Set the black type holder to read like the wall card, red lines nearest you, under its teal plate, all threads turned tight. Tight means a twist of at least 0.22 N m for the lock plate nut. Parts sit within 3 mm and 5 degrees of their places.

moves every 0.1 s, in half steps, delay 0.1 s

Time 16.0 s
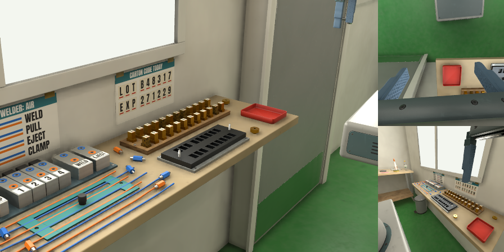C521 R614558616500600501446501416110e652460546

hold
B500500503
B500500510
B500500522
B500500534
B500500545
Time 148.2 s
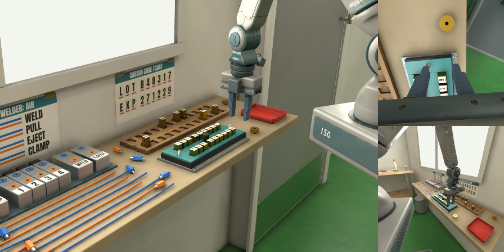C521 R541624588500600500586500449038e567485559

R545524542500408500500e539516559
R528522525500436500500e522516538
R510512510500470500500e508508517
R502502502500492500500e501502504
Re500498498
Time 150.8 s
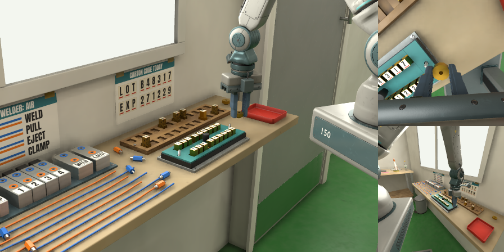C521 R537625591500600500589500546025e572487568

R473506489498470500500e489512506
hold
R500500500500498502500
hold
R500500500500500500500
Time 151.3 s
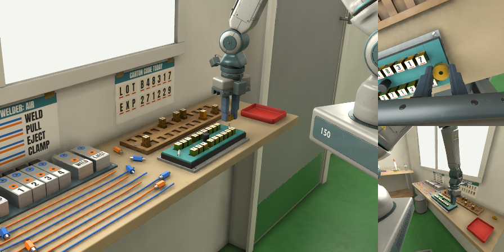C521 R532626589499600500578500563025e569489569

hold
hold
R504504497
R505510497
R504512497
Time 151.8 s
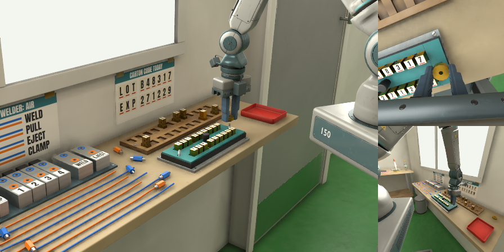C521 R533627589500600500578500563025e569489569

R502512500
R500510500
R500510500
R500506500
hold
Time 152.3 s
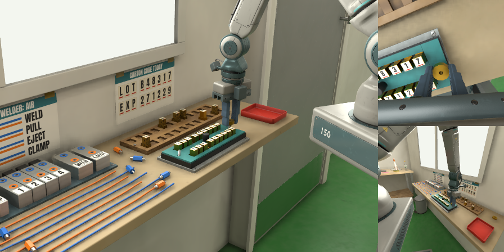C521 R533630589500600500578500563025e568491570

hold
R500508500
R500514500500508500500
R500512500500550500500
R500504500500594500500
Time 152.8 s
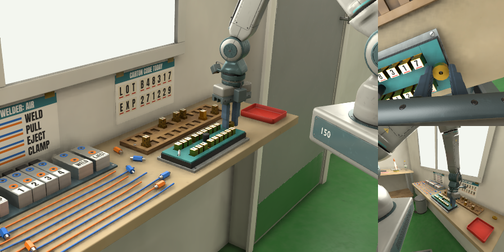C521 R533631589500600500581500559025e567493570

R500504500500620500500
R500504502502626500500
R500504502502628500500
R500504502500628500500
R500504502500626500500e466506462
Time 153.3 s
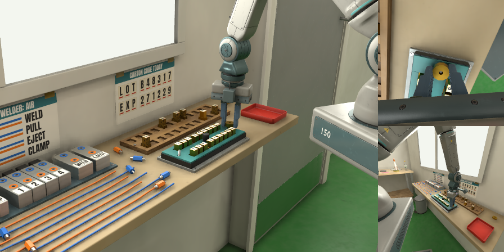C521 R533631589499600500591501459025e561492563

R502504502500626500500
R502504502500628498500
R502504500500628498500
R502504500500628500500
R502504500500626500500
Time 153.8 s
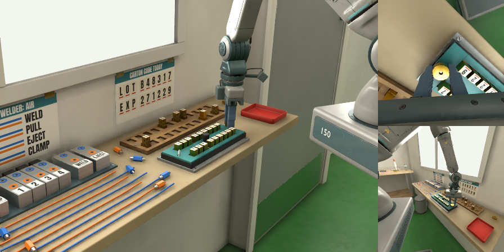C521 R533631589500600500504500400025e553494554

R504504499500626498500
R504504499500626498500e461522451
R502504498500628498500
R502504498500628498500
R502504498500626500500
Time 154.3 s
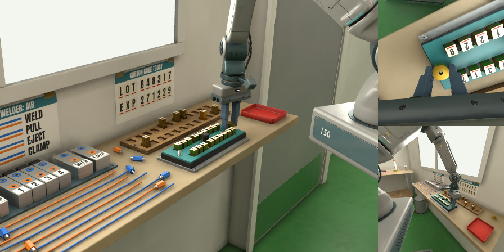C521 R533631589500600500413500452025e545497543

R502504498500626500500
R502504498500628500500
R500504498500628500500
R500504498498626500500e472534461
R500504498500626500500
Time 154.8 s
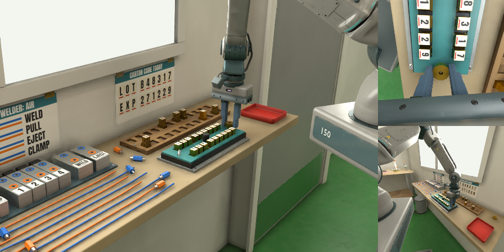C521 R533631589500600500417500556025e538503534

R498504498500628500500
R498504498500628500500
R498504498500626500500
R498504498500626500500
R496504501500626500500e483532475
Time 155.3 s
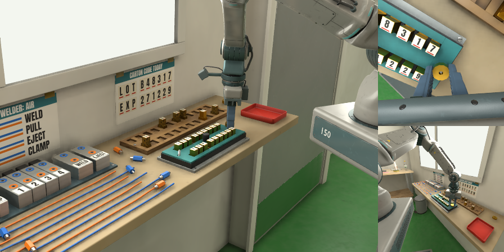C521 R533631589500600500513500599025e533511526

R496504501500620500500
R496504501500578500500
R496504501500532502500
hold
hold
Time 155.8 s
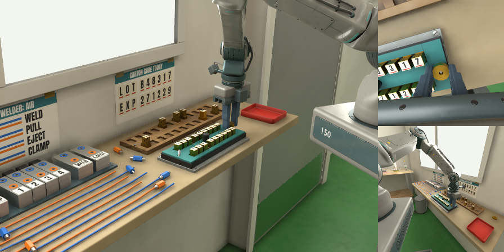C521 R533631589500600500572500569025e530515521

R498504500500500500510
R498504500500500500504
hold
hold
R500496500
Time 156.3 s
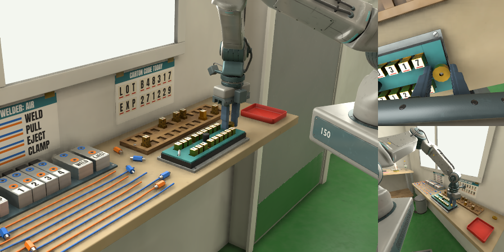C521 R533632589500600500572500569029e530515521

R500478500
R500460500500492500506
R500468500500452500500
R500488500500406500500e515474513
R500500500500378500500e515474523
